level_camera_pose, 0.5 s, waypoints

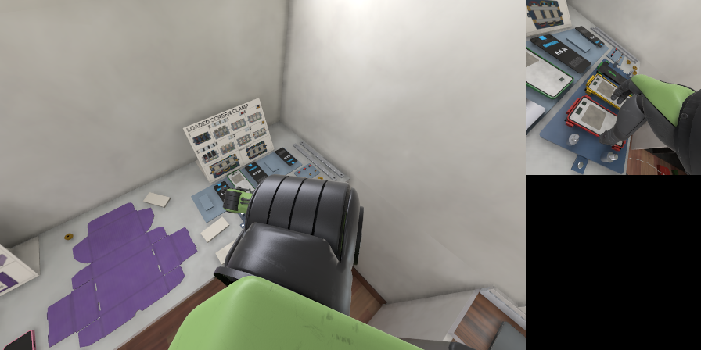R -20 768 403, 0 100 0, 81 0 58, 73, tips 15 3 125, 24 91 125, 6 91 125, -10 40 66. Base. Head -68 53. Camera 842, 0 79 61, 100 0 0
R495692351500600500581500558073t500500500i500500500m500500500r500500500 B500500500 E500500

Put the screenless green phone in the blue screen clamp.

R488684363501600500581499559086t500493500i500506500m500506500 E501500
